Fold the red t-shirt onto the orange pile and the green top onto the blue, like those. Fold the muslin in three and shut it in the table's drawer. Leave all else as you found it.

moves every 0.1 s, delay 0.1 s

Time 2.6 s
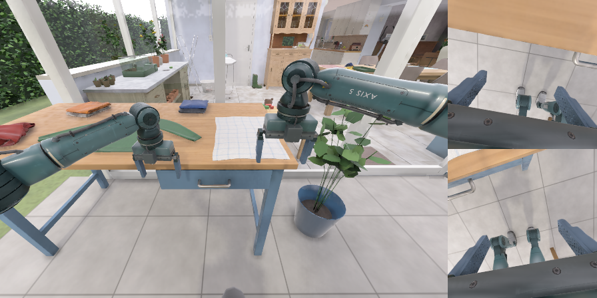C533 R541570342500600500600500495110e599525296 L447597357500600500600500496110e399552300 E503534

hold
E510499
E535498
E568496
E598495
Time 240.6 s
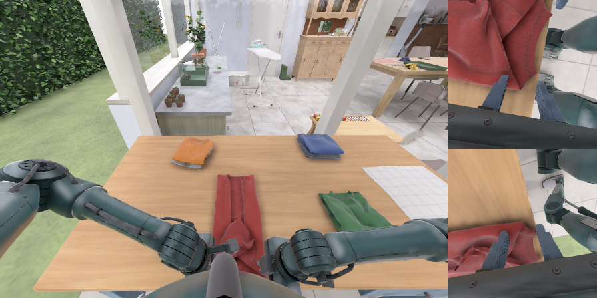C539 R527637284474596506495505400044e615570280 L495637286526597504495506400045e411563302 E500539

R500506500 L500506500
R501505500 L500506500
R501503500
hold
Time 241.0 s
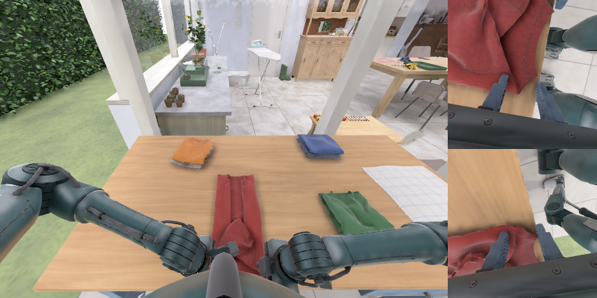C539 R528639284474596506495505400044e615570280 L495639286526596504495506400045e411564302 E500539

hold
hold
R500500501500501500495 L500501502499500500494
R500500503500501500490 L500500503499500500488
R500500504 L500500503
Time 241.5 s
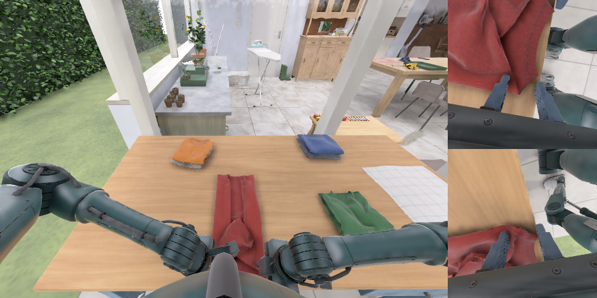C539 R528639284474596507494506400036e615570280 L495639286526596504495505400033e411564302 E500539

R500500503499500500490 L500501503500500500493
R500501503 L500501504
R500501503500499500494 L500502504500500500493
R500501504 L500502504
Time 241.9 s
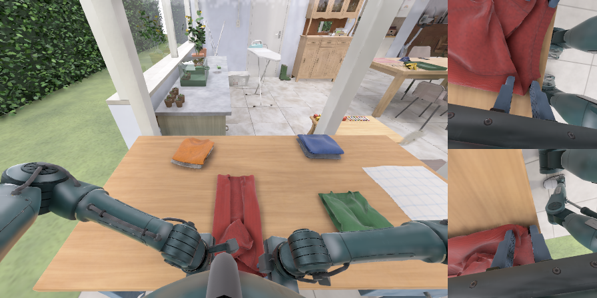C539 R528639286474596506495505400020e615570280 L495639288526596504495506400020e411564302 E500539

R500502503500500500493 L500502503499500500493
R501502504 L500502504
R501502503500500500495 L500502503500500500495
R501502504 L500502504
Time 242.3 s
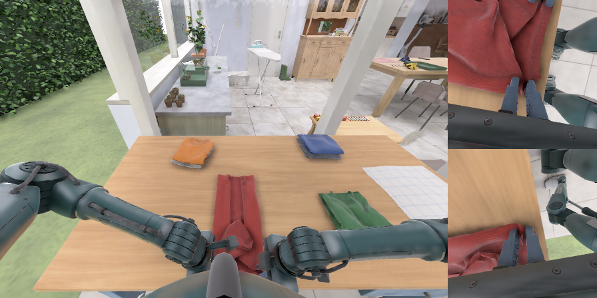C539 R528639287474596507495506400008e615570281 L495639289526596504494506400008e411563302 E500539

R501502504 L500502504
R501502505 L500502504
R501502504e498497504 L500502504
R500502503499501499495e498498504
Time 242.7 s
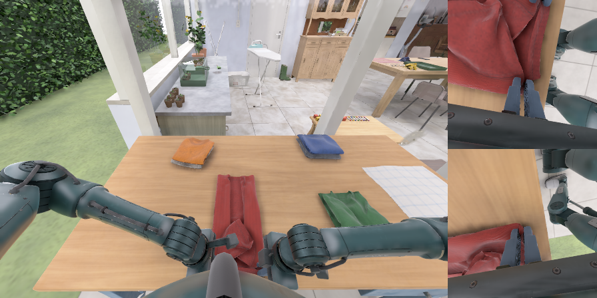C539 R528639288474596507495506400008e615569281 L495639290527596504494506400008e411563302 E500539

Re499500502
R500502500500500500500
R501502500 L499502501
hold
